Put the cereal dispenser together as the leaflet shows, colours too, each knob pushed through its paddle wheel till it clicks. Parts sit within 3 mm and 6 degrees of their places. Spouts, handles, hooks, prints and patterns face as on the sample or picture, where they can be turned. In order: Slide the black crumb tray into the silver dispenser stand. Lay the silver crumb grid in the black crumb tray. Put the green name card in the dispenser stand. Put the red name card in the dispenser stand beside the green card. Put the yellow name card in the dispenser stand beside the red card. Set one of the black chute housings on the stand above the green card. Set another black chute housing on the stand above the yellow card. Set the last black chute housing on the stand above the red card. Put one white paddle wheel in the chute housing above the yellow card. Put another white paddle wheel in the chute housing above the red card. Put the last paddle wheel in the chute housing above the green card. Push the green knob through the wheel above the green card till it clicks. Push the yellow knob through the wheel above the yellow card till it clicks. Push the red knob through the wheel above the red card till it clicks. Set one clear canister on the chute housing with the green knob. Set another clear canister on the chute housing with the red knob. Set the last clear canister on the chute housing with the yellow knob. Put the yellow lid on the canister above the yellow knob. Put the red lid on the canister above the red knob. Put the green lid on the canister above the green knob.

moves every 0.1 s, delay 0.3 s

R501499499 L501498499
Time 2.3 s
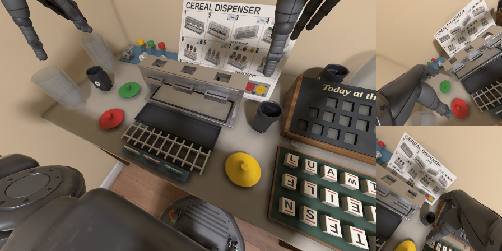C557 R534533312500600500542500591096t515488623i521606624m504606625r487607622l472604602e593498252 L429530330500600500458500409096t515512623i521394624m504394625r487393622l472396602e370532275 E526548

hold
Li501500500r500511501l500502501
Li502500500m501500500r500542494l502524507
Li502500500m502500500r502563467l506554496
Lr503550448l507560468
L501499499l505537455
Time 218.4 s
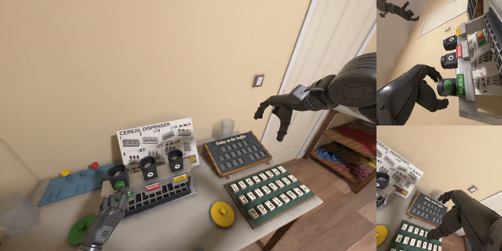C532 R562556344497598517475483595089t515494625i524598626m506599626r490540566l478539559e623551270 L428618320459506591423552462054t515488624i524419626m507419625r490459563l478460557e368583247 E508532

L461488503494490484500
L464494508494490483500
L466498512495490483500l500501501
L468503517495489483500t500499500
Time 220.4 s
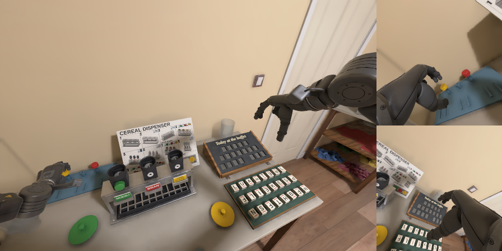C532 R562557344497598517475483595089t515494625i524598626m506599626r490540566l478539559e624551269 L360628349472587541541549423053t515487624i524419626m507419625r490459566l478461560e364549251 E508532

L469511522495491484500
L469510522494490484500
L470511523494490484500
L471511522494491484500
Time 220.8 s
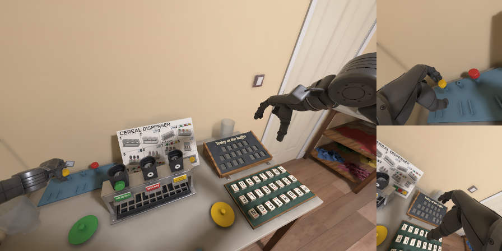C532 R562557344497598517475483595089t515494625i524598626m506599626r490540566l478539559e624551269 L346634359491595530563529428053t515487624i524419626m507419625r490459566l478461560e365564254 E508532

L472511520495492485500
L478508515496493489500
L487505510497495493500
hold
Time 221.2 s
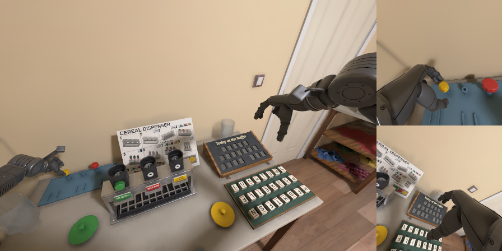C532 R562557344497598517475483595089t515494625i524598626m506599626r490540566l478539559e624551269 L334639367510597523576507435053t515487624i524419626m507419625r490459566l478461560e372579267 E508532

L499500500
hold
L500499498500500500500
hold
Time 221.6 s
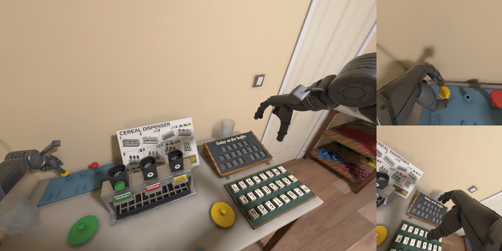C532 R562557344497599517475483595089t515494625i524598626m506599626r490540566l478539559e624551269 L331640370516597521579500438053t515487624i524419626m507419625r490459566l478461560e376582274 E508532

hold
hold
hold
hold
L501497498
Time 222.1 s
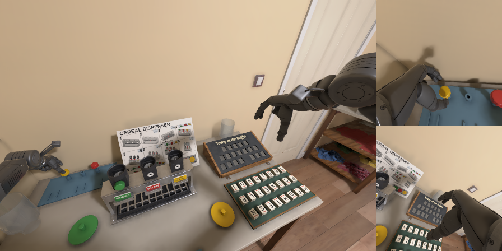C532 R562557344497599517475483595089t515494625i524598626m506599626r490540566l478539559e624551269 L331641370516597520579500438053t515487624i524419626m507419625r490459566l478461560e376582275 E508532

hold
hold
hold
L501501499t500497500i500503500m500503500
L501505500t500495500i500505500m500505500
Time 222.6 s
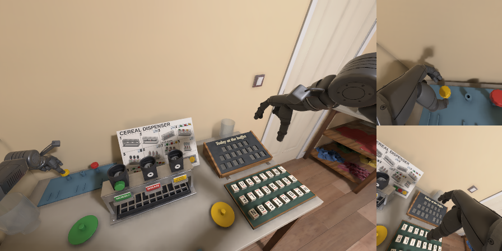C532 R562557344497599517475483595089t515494625i524598626m506599626r490540566l478539559e624551269 L331640370516597520579500438053t515487624i524419626m507419625r490459566l478461560e376582274 E508532

L501512500t500495500i500505500m500505500
L502515500t500496500i500505500m500505500
L502514500t500496500i500506500m500505500
L501509499t500496500i500506500m500505500
Lt500496500i500506500m500505500
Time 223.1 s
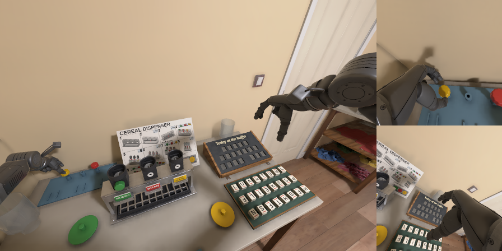C532 R562557344497599517475483595089t515494625i524598626m506599626r490540566l478539559e624551269 L331644370516597520579500438043t515483624i524424626m507424625r490459566l478461560e378584276 E508532

L500500499t500496500i500506500m500505500
Lt500496500i500506500m500505500
L501498499t500501500i500501500m500505500
Lt500495499i499504499m500502499
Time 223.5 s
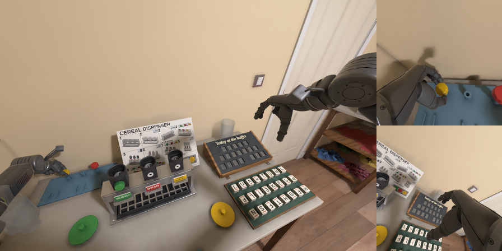C532 R562557344497599517475483595089t515494625i524598626m506599626r490540566l478539559e624551269 L331648370516597520579500438032t515478624i524432626m507430625r490459566l478461560e379585277 E508532

Lt501482496i499509497m499507497r500500498l501499498
Lt503471491i498514496m499512495r500500497
Lt503468489i498516495m499514494l501499497
Li497517494m500515494r500500497
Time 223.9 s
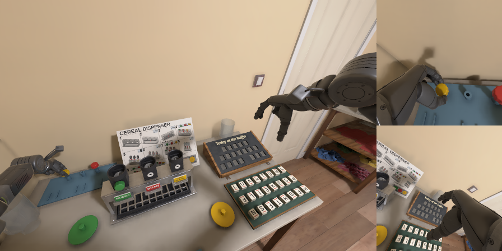C532 R562557344497599517475483595089t515494625i524598626m506599626r490540566l478539559e624551269 L331648370516597521579500438030t515478625i524434626m507433626r490459566l478461560e379585277 E508532

Lr500500497l501500498
Lr500500497l500500498
L501495499m499515494r500500497l500500498
L501490499
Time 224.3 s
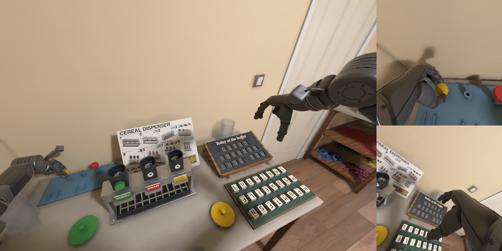C532 R562557344497599517475483595089t515494625i524598626m506599626r490540566l478539559e624551269 L331648370516597520579500438026t515475624i524435626m506433625r490459563l479460556e379585277 E508532

L501482499r500499497l500499498
L501474499
L508469498500502502500
L520469498501505506500r500499498l500499498
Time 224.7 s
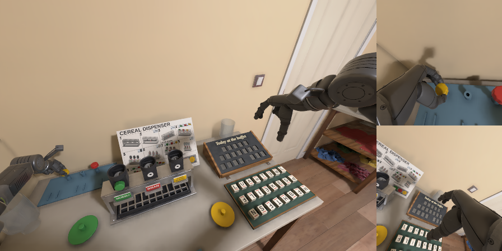C532 R562557344497599517475483595089t515494625i524598626m506599626r490540566l478539559e624551269 L331646370516597520579500438026t515475624i523435625m506433625r490460560l479460554e378583275 E508532

L534472496501509510500
L545475494502512513500
L551477494502513514500
L554478494502514514500
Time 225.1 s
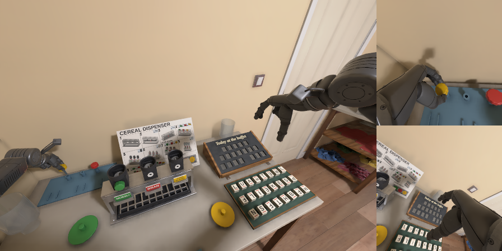C532 R562557344497599517475483595089t515494625i524598626m506599626r490540566l478539559e624551269 L336635370511597520576505435026t515475624i523435625m506433625r490458557l478459552e372578267 E508532

L553477495502514515500
L551477494503514515500
L551478495503513514500
L551478494502513514500e498493498
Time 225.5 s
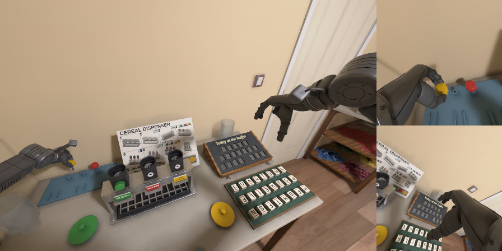C532 R562557344497599517475483595089t515494625i524598626m506599626r490540566l478539559e624551269 L355626368495597522560521423026t515475624i523435625m506433625r490458556l478458551e367571260 E508532

L552477494502514515500
L551477494502514515500
L551478495502513514500
L550479495502513514500
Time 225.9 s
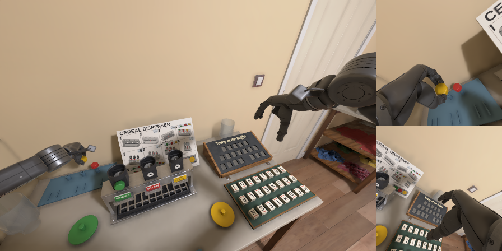C532 R562556344497599517475483595089t515494625i524598626m506599626r490540566l478539559e624551269 L375617366479594528539534414026t515475624i523435625m506433625r490458556l478458551e366568259 E508532

L551478494502513515500
L550478494502513515500
L550479494502513515500
L550479493502514515500
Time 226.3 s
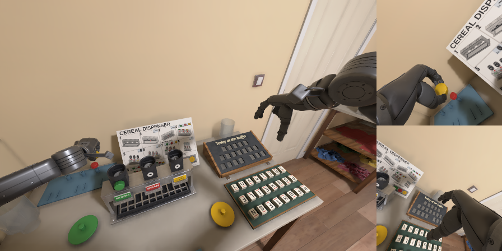C532 R562556344497599517475483595089t515494625i524598626m506599626r490540566l478539559e624551269 L395608365466587536514542410026t515475624i523435625m506433625r490458556l478458551e368572262 E508532

L549480493502514515500
L549480492503513515500e515513523
L551483490503513515500
L552486487502513514500
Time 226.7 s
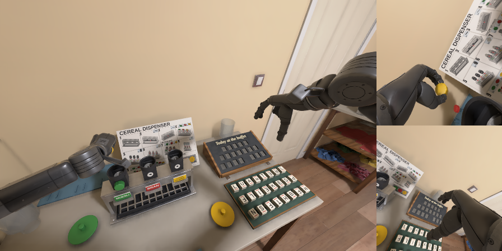C532 R562556344497599517475483595089t515494625i524598626m506599626r490540566l478539559e623551269 L414599363456578545488545411026t515475624i523435625m506433625r490458556l478458551e373579270 E508532

L552491483502513514500
L551495480502513514500
L550498478502512514500
L550499477502512513500e529514524
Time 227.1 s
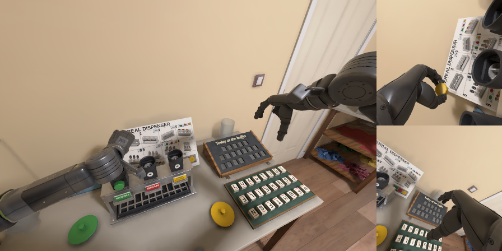C532 R562556344497599517475483595089t515494625i524598626m506599626r490540566l478539559e623551269 L435592359450566556463542417026t515475624i523435625m506433625r490458556l478458551e381585280 E508532

L551502476502512513500e532514523
L549506476502512514500e533514521
L546513476502512514500e532516516
L543522477502513514500e528517510
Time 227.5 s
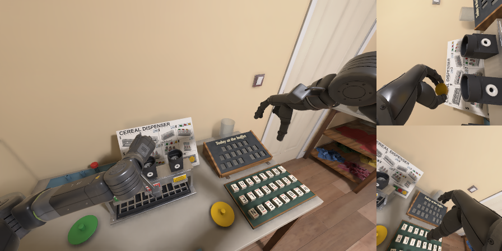C532 R562556344497599517475483595089t515494625i524598626m506599626r490540566l478539559e623551269 L456591351449554567442535427026t515475624i523435625m506433625r490458556l478458551e392592290 E508532

L537530476502513514500e521518502
L528536472502512513500e513518495
L524538472502512513500e510517492
L527538479502512514500e512515495
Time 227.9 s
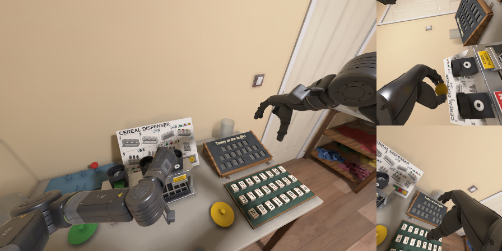C532 R562556344497599517475483595089t515494625i524598626m506599626r490540566l478539559e623551269 L474598342452542577424523439026t515475624i523435625m506433625r490458556l478458551e404599294 E508532

L529535491502512514500e513509501
L526529503502511512500
L517520511501509509500
L505509514
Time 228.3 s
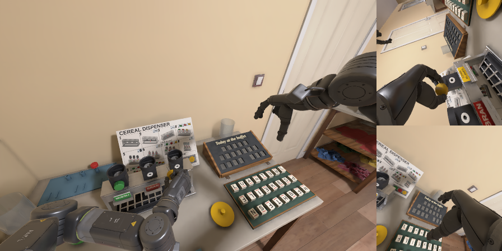C532 R562556344497598517475483595089t515494625i524598626m506599626r490540566l478539559e623551269 L486613334458531585412509454026t515475624i523435625m506433625r490458556l478458551e409605293 E508532

L498501510
L497499505
hold
hold
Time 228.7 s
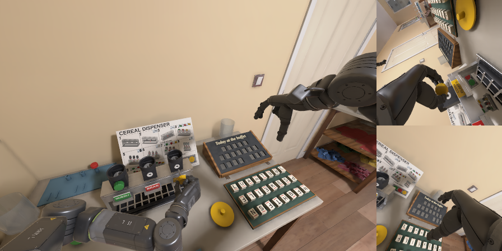C532 R562557344497599517475483595089t515494625i524598626m506599626r490540566l478539559e623551269 L492620338464525590407499463026t515475624i523435625m506433625r490458556l478458551e409604294 E508532

hold
L499499499
hold
hold
hold
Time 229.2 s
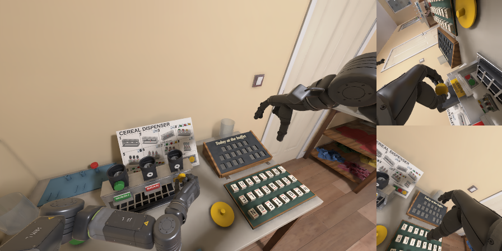C532 R562557344497598517475483595089t515494625i524598626m506599626r490540566l478539559e623551269 L492620339464526590407500463026t515475624i523435625m506433625r490458556l478458551e409604294 E508532

L499499499
L498500499
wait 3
L499499501
L499499502501499500500
L498499504
L498499504501499500500
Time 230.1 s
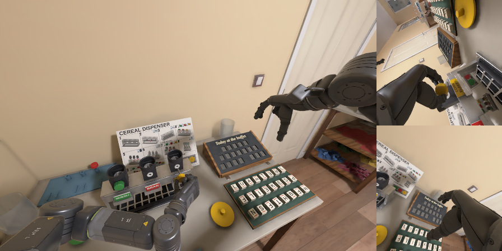C532 R562557344497598517475483595089t515494625i524598626m506599626r490540566l478539559e623551269 L491620339464526590407500463026t515475624i523435625m506433625r490458556l478458551e409604294 E508532

L497498505
L497499505
L497499506
L497499506
